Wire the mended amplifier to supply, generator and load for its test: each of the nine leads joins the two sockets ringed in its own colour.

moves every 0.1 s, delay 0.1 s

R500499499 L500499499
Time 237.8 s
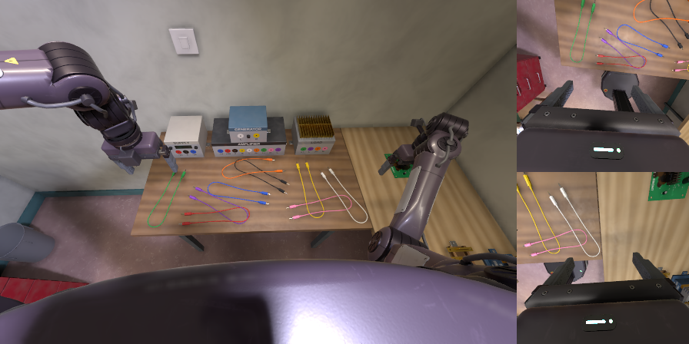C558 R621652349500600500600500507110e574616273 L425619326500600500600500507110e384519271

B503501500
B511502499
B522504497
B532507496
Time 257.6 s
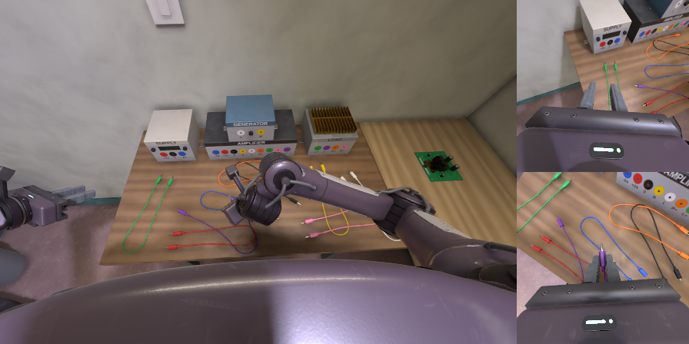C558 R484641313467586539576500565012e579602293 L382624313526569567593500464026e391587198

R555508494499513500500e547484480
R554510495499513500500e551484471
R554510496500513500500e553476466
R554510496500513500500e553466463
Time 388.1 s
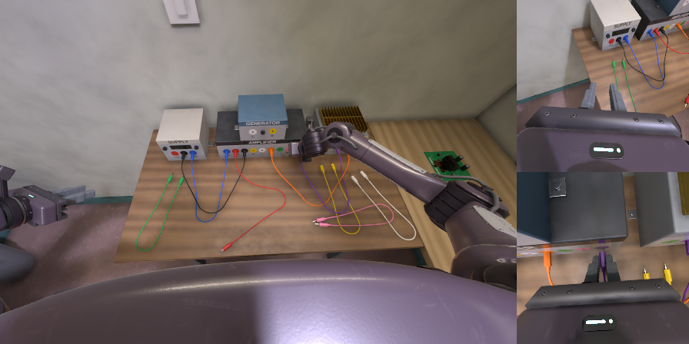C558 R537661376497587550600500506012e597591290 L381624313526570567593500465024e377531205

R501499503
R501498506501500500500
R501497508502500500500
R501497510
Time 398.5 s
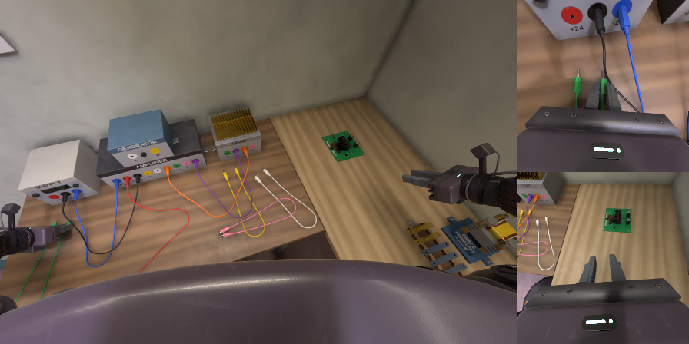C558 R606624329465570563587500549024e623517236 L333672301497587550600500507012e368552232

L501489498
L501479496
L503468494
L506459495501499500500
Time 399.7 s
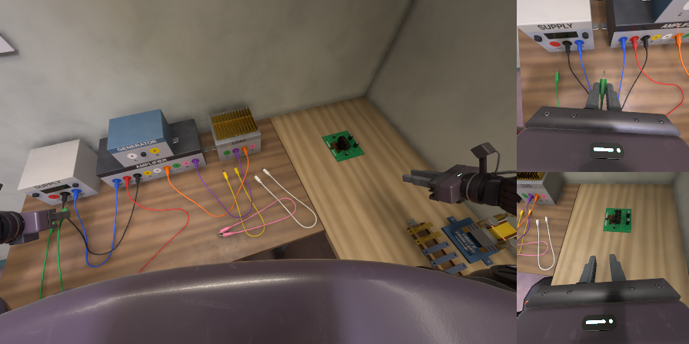C558 R605624329465570563587500549024e623517236 L363636300491587549599500517012e376531207

L551489509500496499500
L551494513500496499500
L549500517500497500500
L548504520500497500500
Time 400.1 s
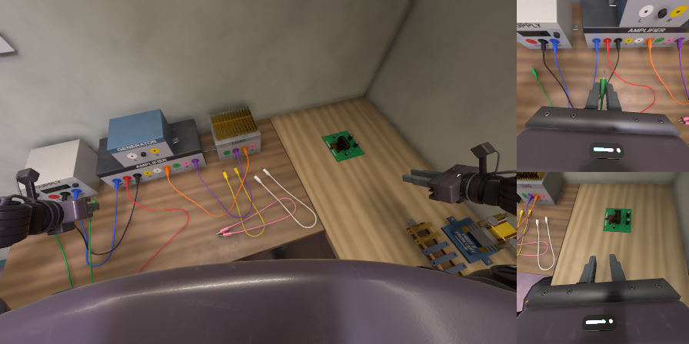C558 R605624329465570563587500549024e623517236 L385632305489587549598500522012e375531208

L547507522500496500500
L546508523500496500500
L546509524500496500500
L544511525500496500500
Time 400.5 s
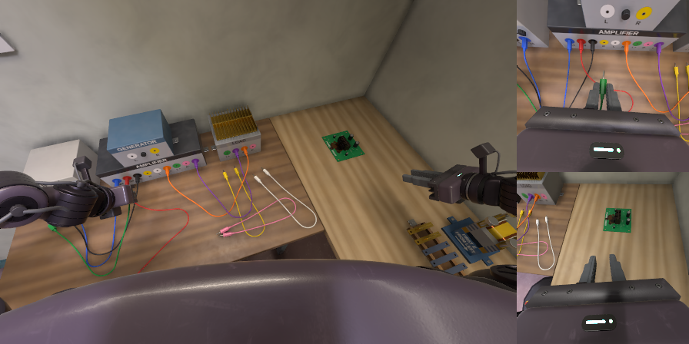C558 R605624329465570562587500549024e623517236 L406635316486587548596500527012e369544226

L539517528500497500500e508538563
L533523531500497500500e514534558
L524529533
L516534532500499499500
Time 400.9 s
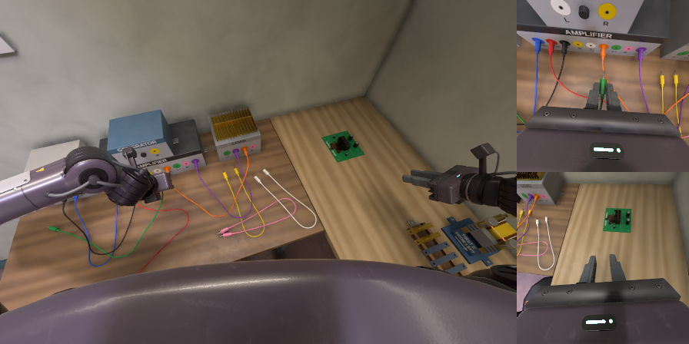C558 R605624329465570563587500549024e623517235 L421645329484587547595501532012e371562253

L507532530
L501528525
L497522520
L495516515
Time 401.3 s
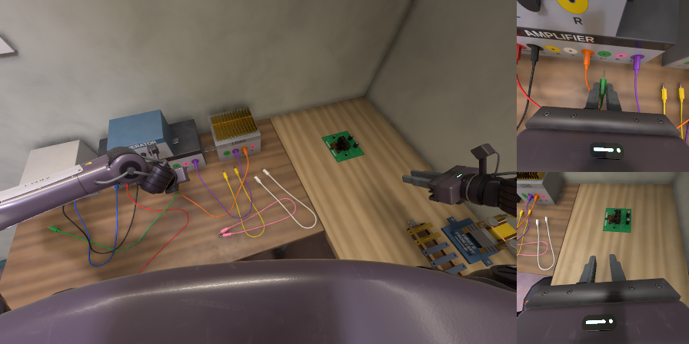C558 R605624329465570563587500549024e623517235 L424658342483587547594500533012e377572264

L497508507
L499502501
hold
L499499499
hold
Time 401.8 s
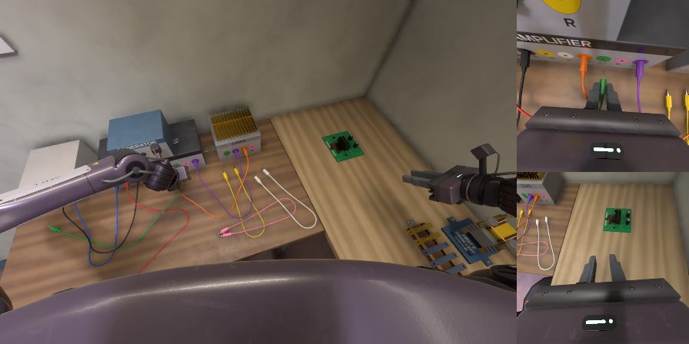C558 R605624329465570563587500549024e623517235 L423662346484587547594500533012e378574266

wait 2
L498499500
hold
L499500499
hold
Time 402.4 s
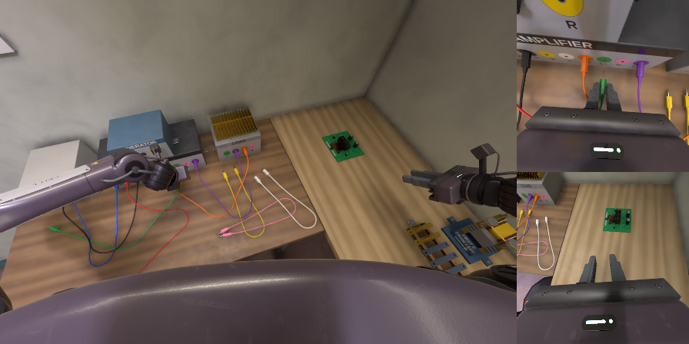C558 R605624329465570563587500549024e623517235 L423661346484587547594500533012e378573265

hold
L498500503
L496500507
L496500509
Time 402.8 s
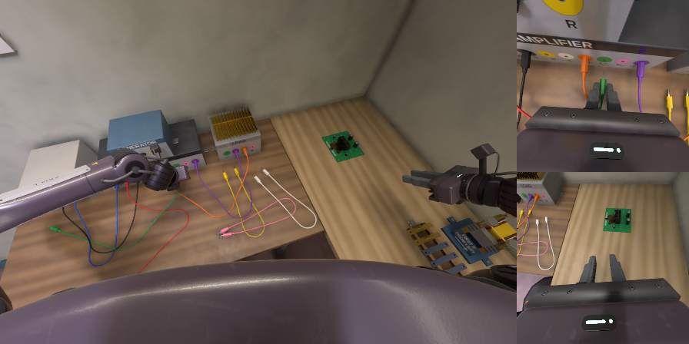C558 R605624329465570563587500549024e623517235 L422662346484587547594500533012e378574266

L496500508
L497499507
L497499507e503498507
L497499506
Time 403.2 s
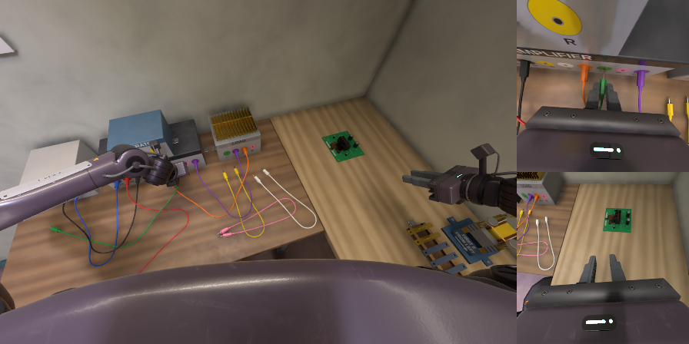C558 R605624329465570562587500549024e623517235 L421662350484587547594500533012e379574267

L497499505
L498500504
hold
hold
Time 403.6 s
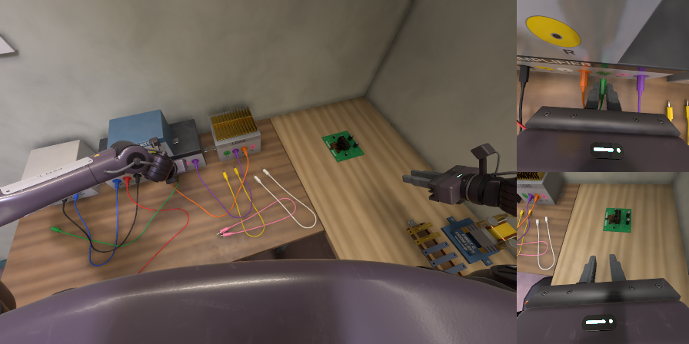C558 R605624329465570563587500549024e622517236 L420662352484587547595500533012e380573269

L497499505
L496499508
L495498511502499501500
L495497511503499501500
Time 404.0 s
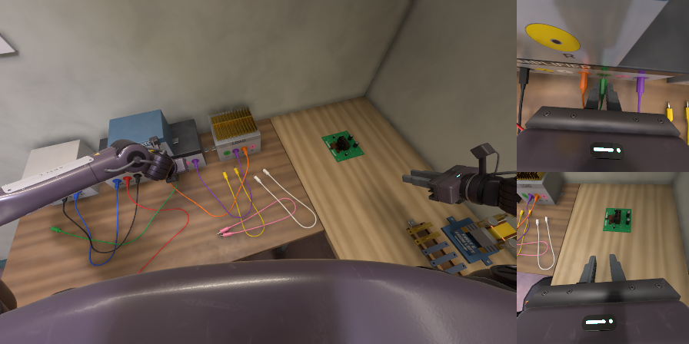C558 R605624329465570563587500549024e622517236 L420662353484587547595500533012e380573270

L494496513
L493496515504499501500
L493496515
hold
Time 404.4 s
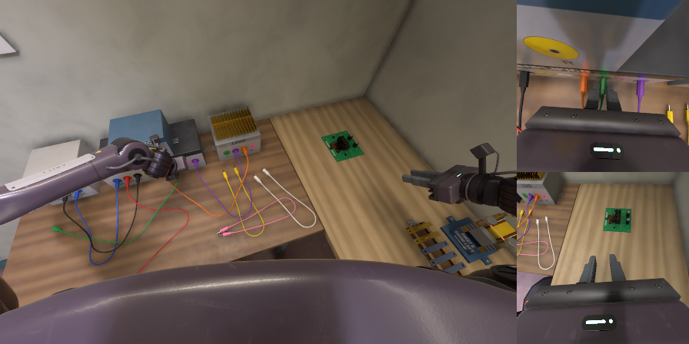C557 R605624330465570563587500549024e622517237 L419662356483587547595501533013e381574272

L496497507503499500500
L498498503502499500500
L499499500501500500500
L501500498
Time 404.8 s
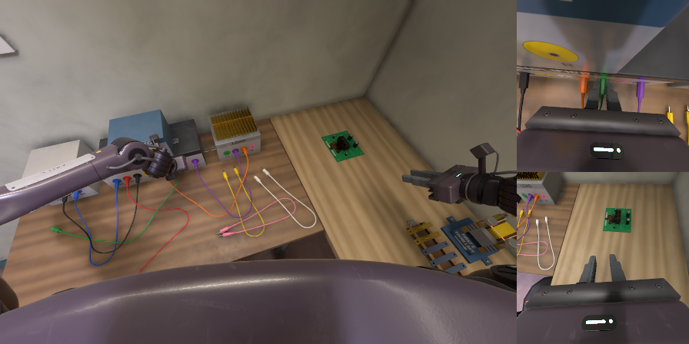C558 R605624329465570562587500549024e623517236 L419662355483587546594501533012e381574271

L501500497500500499500
hold
hold
L500500498500500500512
hold
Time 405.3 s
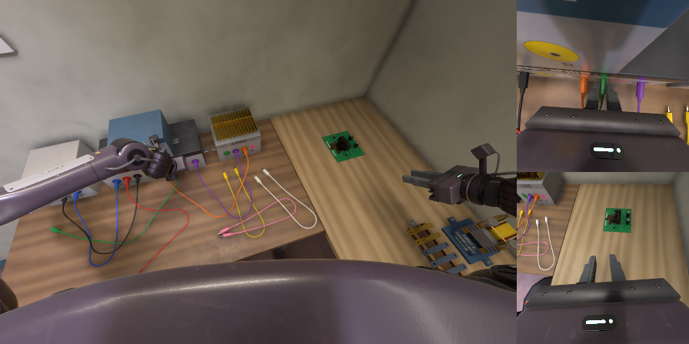C558 R605624329465570562587500549024e623517235 L419662354484587547594500533012e381574269

hold
L500500498
L500498498
L501491494
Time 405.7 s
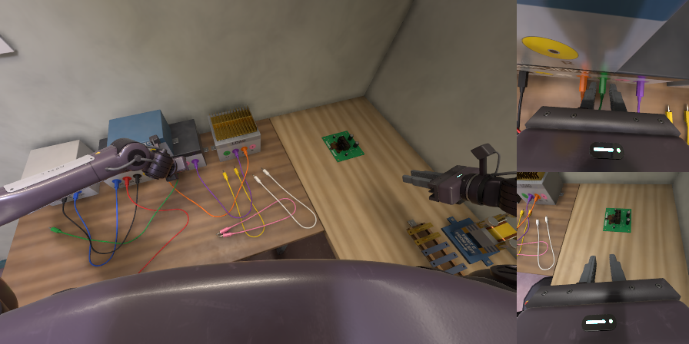C558 R605624329465570563587500549024e622517235 L419662354484587547594500533024e380574270

L500482489
L493475481500498500500
L483473475500496500500
L469480473500492500500
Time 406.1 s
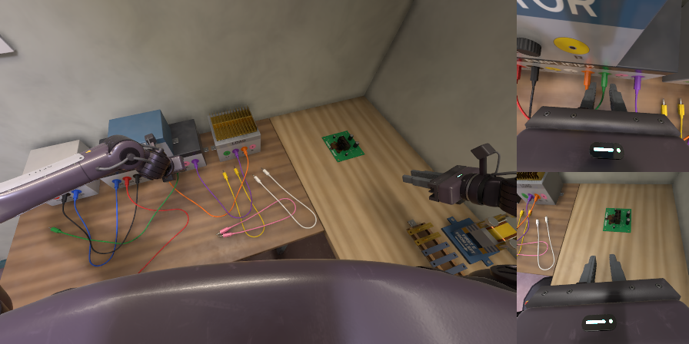C558 R605624329465570562587500549024e622517235 L419655349483587546594500534024e378571266

L459489473500489500500
L454496474500487500500
L451500476500486500500
L451501476500487500500
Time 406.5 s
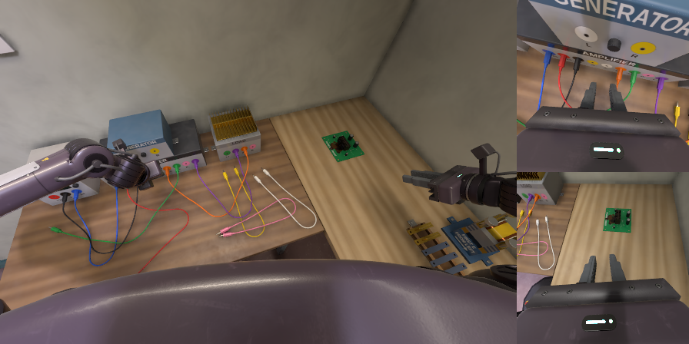C558 R605624329465570563587500549024e623517236 L403649338476587543588500548024e371564253

L452500476500487500500
L453500476500487500500
L452500477500487500500
L452501476500486501500
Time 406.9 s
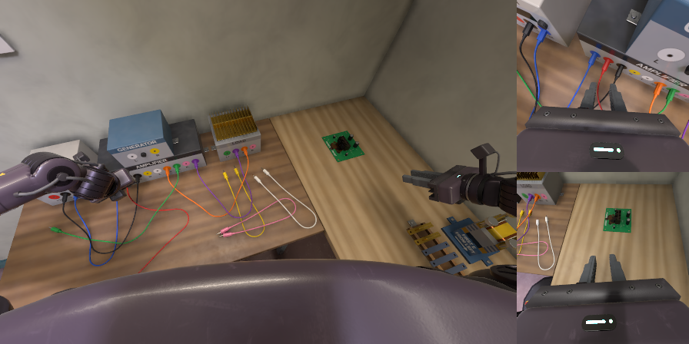C558 R606624329465570563587500549024e623517236 L382650327468587538576500565024e368556241

L453501476500486501500
L453501476500487500500
L452500476500487500500
L452500475500487500500
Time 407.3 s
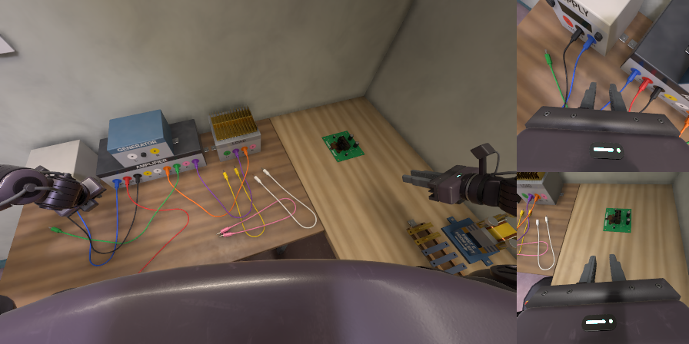C558 R606624329465570563587500549024e623517236 L361650317460587530561500579024e368550233

L453501475500487500500
L454502476501487500500
L455505476500487500500e500499495
L461512479500488501500e500505500
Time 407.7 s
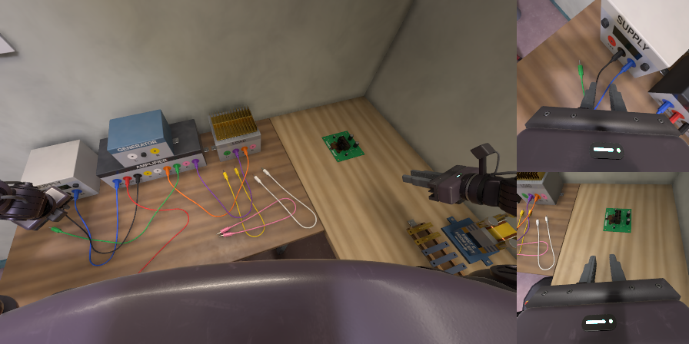C558 R606624329465570563587500549024e623517236 L340651306455587522544500590024e368546229

L470519484500490501500
L483524490500493500500
L494524495500495500500
L500513499
